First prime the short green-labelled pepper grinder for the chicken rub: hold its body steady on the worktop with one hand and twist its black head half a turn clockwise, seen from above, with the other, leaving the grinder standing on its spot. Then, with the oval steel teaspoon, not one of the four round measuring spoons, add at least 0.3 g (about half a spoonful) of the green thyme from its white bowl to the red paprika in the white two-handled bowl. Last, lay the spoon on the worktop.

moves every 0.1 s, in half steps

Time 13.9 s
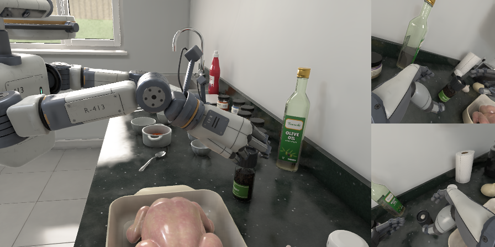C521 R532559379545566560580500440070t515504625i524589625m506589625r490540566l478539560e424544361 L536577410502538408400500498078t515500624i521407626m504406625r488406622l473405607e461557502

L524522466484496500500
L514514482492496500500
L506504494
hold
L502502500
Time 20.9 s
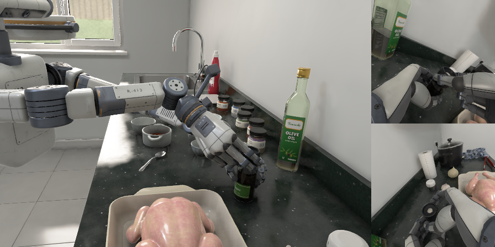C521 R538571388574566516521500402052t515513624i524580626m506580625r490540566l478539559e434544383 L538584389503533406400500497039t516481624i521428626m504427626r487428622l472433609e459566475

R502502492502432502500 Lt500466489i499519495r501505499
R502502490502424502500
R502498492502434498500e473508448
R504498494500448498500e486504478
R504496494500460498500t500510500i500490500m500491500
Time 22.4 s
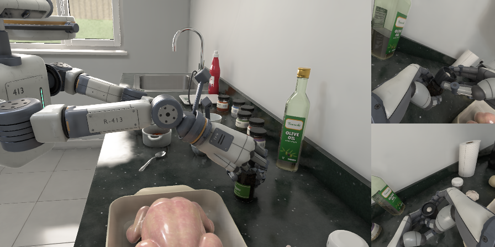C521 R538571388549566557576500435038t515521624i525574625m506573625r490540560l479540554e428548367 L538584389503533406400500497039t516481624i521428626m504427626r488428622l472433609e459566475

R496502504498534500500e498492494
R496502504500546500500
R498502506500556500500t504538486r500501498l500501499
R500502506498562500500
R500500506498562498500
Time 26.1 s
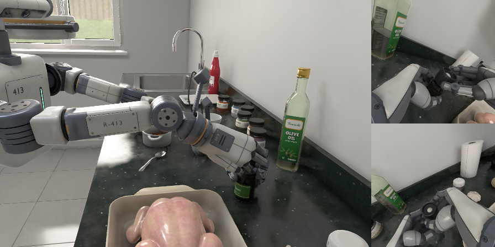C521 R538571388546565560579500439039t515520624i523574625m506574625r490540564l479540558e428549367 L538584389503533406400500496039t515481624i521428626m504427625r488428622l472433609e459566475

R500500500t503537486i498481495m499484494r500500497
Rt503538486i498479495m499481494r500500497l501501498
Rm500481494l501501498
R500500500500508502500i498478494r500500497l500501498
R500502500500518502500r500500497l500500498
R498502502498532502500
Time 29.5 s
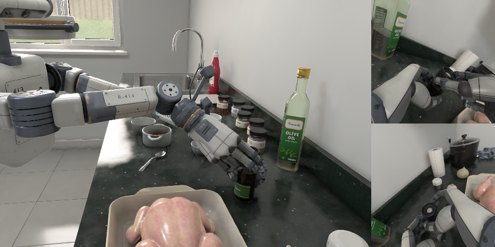C521 R538571388568566531542500409051t515514624i524580626m506580625r490540565l478540559e431546372 L538584389503533406400500497039t515481624i521428626m504427626r488428622l472433609e459566475

R502498494502442500500e477504456
R504500496500448498500t500501500i500499500m500499500
R506498496500456498500t500512500i500488500m500488500
R504500496500466500500
R502498500500478500500t500504500i500498500m500499500
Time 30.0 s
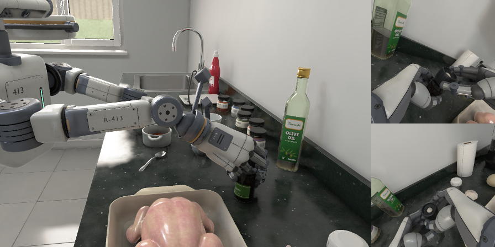C521 R538571387548566558577500436040t515518625i524573626m506573626r490540566l479539559e428549367 L538584388503533406400500497039t515481624i521428626m504427625r488428622l472433609e459566475

R500500500500490500500t501517496i499495498m500496498r500501498l500500498 L500500500
Rt502532490i498487496m500489495r500500497
Rt503538486i498481495m500483494l501500497 Lm501513496
Rt503536487r500500497 Lt501465489i499519495
Rt503538486i498478494m500480494r500500497l501501497
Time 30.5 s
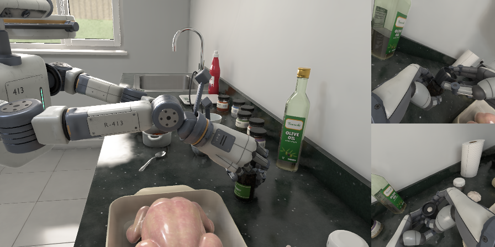C521 R538571387546566560580500439038t516521624i523574625m506574625r490540562l479539556e429549368 L538584389503533406400500496039t515481624i521428626m504427625r488429622l472433609e459566475

Rr500500497
Rr500500497l500500498
R498500500500506500500r500500497l500500498
R498500502498518500500
R496502504498532500500
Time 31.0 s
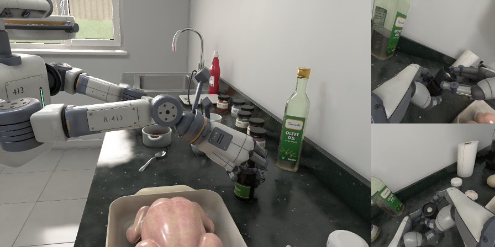C521 R538571388551566555574500432038t515521624i524574625m507574625r491540558l479540553e428548367 L538584388503533406400500497039t515481624i521428626m504427625r488428622l472433609e459566475

R496502504500542500500m499481493r499501498l500501498
R498502504500550500500
R498502506500558500500
R498502506500560500500r500502499l500501499
R500502506498558498500
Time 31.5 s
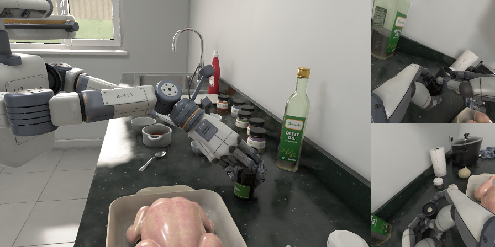C521 R538571388571566525533501406038t515521624i524574625m506573625r490541556l478541551e431544373 L538584388503533406400500497039t515481624i521428626m504427626r488428622l472433609e459566475

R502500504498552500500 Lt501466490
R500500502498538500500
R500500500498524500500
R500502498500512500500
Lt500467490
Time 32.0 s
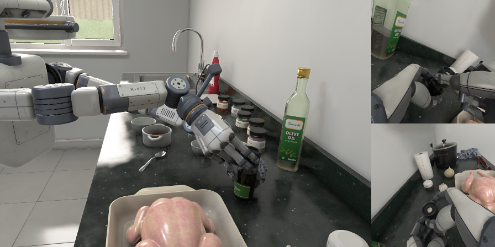C521 R538570389575566507509500400038t514521624i524574625m506573625r490542556l478542551e435544387 L538584388503533406400500497039t516481624i521427626m504427626r488428622l472433609e459566475

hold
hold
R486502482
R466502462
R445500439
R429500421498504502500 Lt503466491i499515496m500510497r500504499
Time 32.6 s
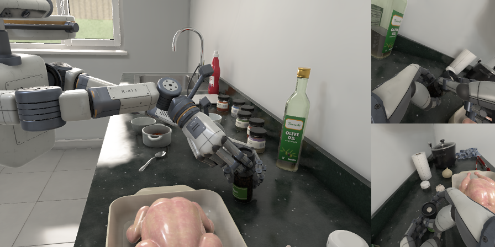C521 R533571385575565509510501401037t518520625i524573625m506571625r490542556l478542551e432544375 L537583387502533405400500498039t512484625i521431626m505429625r488429622l472433609e459566474

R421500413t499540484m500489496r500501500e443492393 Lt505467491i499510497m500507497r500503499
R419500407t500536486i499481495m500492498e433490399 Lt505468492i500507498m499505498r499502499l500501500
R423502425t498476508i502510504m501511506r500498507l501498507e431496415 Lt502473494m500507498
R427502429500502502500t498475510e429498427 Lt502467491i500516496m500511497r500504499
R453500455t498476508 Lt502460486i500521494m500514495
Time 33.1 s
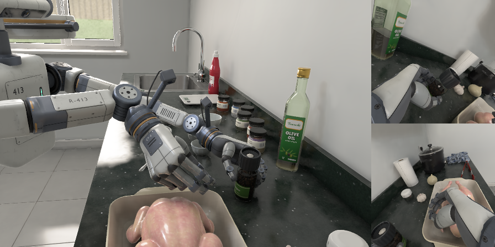C521 R511570361575565506508500400014t516536622i524564624m506564624r490541561l479540556e414542350 L538584389503533406400500497040t516482625i521428626m505427626r487428621l473434609e459566475

R484502484
R500502500r500500502l500500502 Lt502460486i500522494m500515495l500502500
R500500500500500500500t500498500i500501500m500501500r500500502 Lt502463488i499520495m500514496
R500496500t500487500i500513500m500513500r500500502 Lt500483497i500509499m500506499r500502500l500501500
R502492504t500481500i500520500m500520500r500500502 Lt500499500i500501500m500501500r500501500l500499500
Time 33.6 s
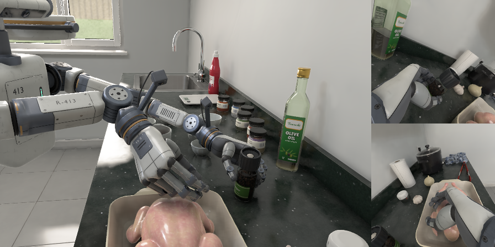C521 R509570359575565506508500400032t515523624i524570625m507570625r490540565l479540559e412542348 L538584388503533406400500497039t516482625i520428626m505427626r488428621l473436609e459566475

R504484508t500483500i500517500 Lt500499500m500501500
R504476510 Lt500499500i500501500r500501500
R508472514500494500500 Lt500499500i500500499m500500499r500499500l500498500
R514472518500488500500
R522476522500482500500 Lt500498499
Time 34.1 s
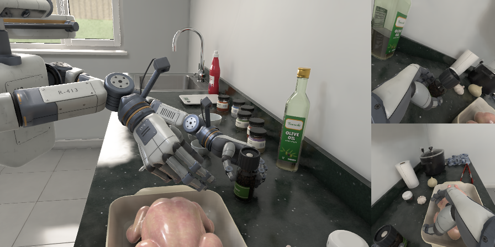C521 R511564363575566509512500401066t515506624i524587625m507587625r490540566l479540559e413540350 L538584389503533406400500497043t516485625i521427625m505426625r487427622l473433609e459566475

R530480524500474500500 Lt499494499i500501500m499501500r500503500l500496500
R536486526500468500500 Lt500498500i500501500m500501500r500502500l500499500
R538488528500466500500 Lt500495500r500504500l500497500
R538490530500464500500e506494508 Lt501489499i500504500m500503499
R538488530502464500500 Lt501486498i500506499r500502500
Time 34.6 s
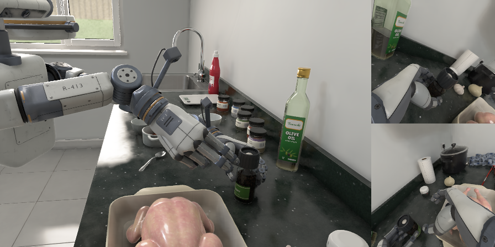C521 R520560371569566530541500409066t515506624i524587625m507587625r490540566l479540559e415539351 L538584388503533406400500497042t515483625i521426625m504426625r487429622l473430609e459566475

R538488530502464500500 Lt500494500i500502500m500501500r500501500l500501500
R540490528500464500500 Lt500502500i500499500m500499500r500499500l500501500
R536490526500468500500 Lt500503500
R532490524500472498500 Lr500499500
R524490518500478498500 Ll500499500
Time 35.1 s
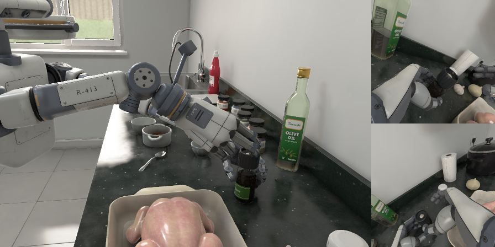C521 R530557379556566551567501426066t515506624i524587625m507587625r490540566l479540559e421540357 L538584388503533406400500497045t515485625i521425625m504425625r487428622l473430609e459566475

R516494512500486500500 Lt500499500
R508498506498492500500 Lt500498500i500499500m500499500r500496500l500491500
Ll500492500
Lt500498500
hold
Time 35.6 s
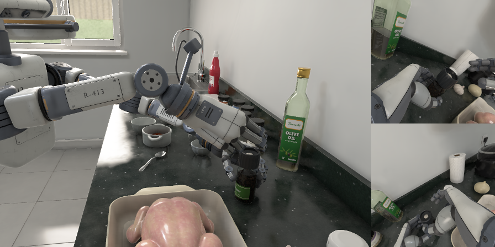C521 R532556381552566554572500431066t515506624i524587625m507587625r490540566l479540559e423541360 L538584388503533406400500497044t515484625i521425625m504424625r487424622l473422609e459566475

Rt500503500i500497500m500498500
R500504500t500506500r500500499
R502508502t500502500i500499500m500499500r499500500
R508518504t500501500i500499500m500498500r499500500 L500500498
R512528508r500500501 L500500496
R514534510 L500500494t499498499
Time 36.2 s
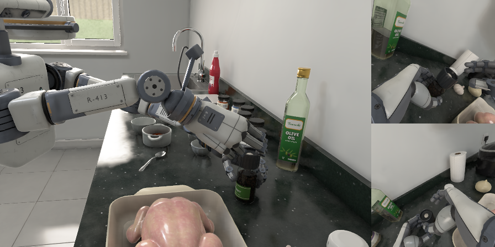C521 R533560382552566554572500431060t515510624i524585625m507585625r490540566l479540559e424543361 L538584388503533406400500497044t516484625i521424625m504424625r487424622l473422609e459566474

R514536512r501500500 Lt499495499i500503500m500503500r500503500l500502500
R514532512 L500500496t500498500i500505500m500505500r500506500l500504500
R514530512 Lt500498500i500501500m500501500l500506500
R512524510 Lt502482497i500508499m500504499
R510520510t500502500i500497500m500498500 Lt503466490i500514496m500506497
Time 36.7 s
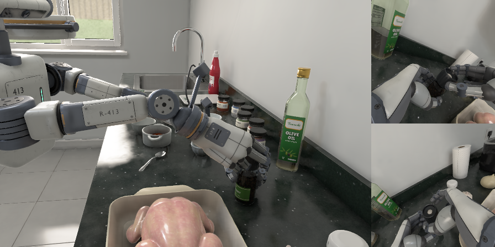C521 R537568385552566554572500431060t515510624i524584625m507584625r491540566l479540559e427547365 L538584387503533406400500497042t515483624i521426626m504426626r487429622l473427609e459566473

R508512508t500512500i500488500m500488500 Lt504459486i500520495m500510497r501506498
R506508506i500488500 Lt503462486i499520494r501508498
R502506504t500511500i500488500m500488500 Lt503462487i499523494m500513497l500502500
Rt500499500i500499500m499500500 Lt503462486r500507498
R500504502t501515497i499493499m499493498r499500498l500500499
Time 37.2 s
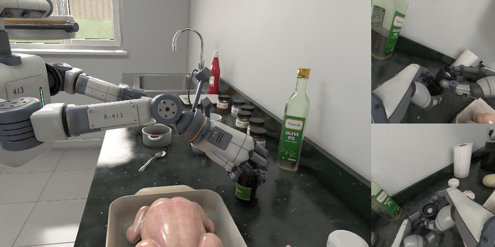C521 R538570386553566554572499430041t515518625i525574626m507575626r491540566l479540559e428548367 L538584387503533406400500497039t516480624i521426625m504426625r487430622l473429609e459566473

Rt503530491i498486496m499487495r500500497l500500497
Rt503537487i497481495m499482494
Rt503534488r500500497
Rt503537487i497478494m500479493r500500497l501501498
Rl501501498
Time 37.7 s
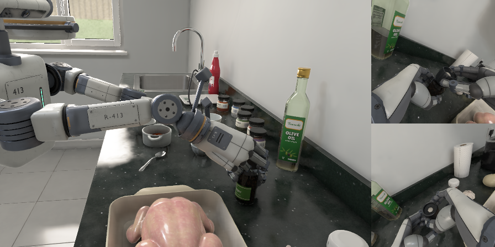C521 R539570386553566554572499431038t515522624i524574625m506574625r490540562l479540555e428548367 L538584387503533406400500497039t516480624i521426625m503426626r487430621l473430609e459566473

Rr500500497l501501498
Rl500500498 Lt502461486m501512496r501505499
Rt504537486r500500497l500500498
hold
Rr500501498l500501498 Lt501462486i500522494
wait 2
R500502502502506500500r499501499
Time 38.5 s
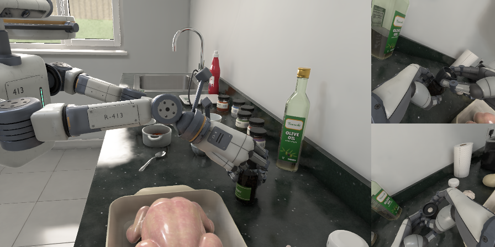C521 R538570386553566554572500430038t515521624i524574625m507574625r491541557l479542551e428548367 L538584388503533406400500497039t516480624i521426625m504426625r487430622l473430609e459566473

R500504502502514500500e496488498
R498504504500524502500
R498504504500532502500r500502499
R500504504500528500500
R500502504500520500500
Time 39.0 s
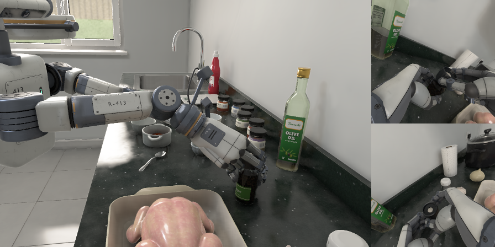C521 R538570386562566543556500417038t515521624i524574625m507574625r490543556l478542551e429545368 L538584388503533406400500497039t515480624i521426625m504426625r487429622l473430609e459566473

R500502502500512500500
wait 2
Rt503529491i498484496m499484495 Lt501471491i499516496m500509497r500504499
Rt501510498i499494499m500495499 Lt500490498i500506499m500503499r500501500
R502502502500500500500t500499500i500501500m500501500 Lt500501500i500499500m500499500r500499500l500499500
Rt500497500i500503500m500503500 L502502498t500503500i500497500m500497500r500497500l500496500
Rt500496500i500505500m500505500 Lt500505500i500495500m500495500r500495500l500494500
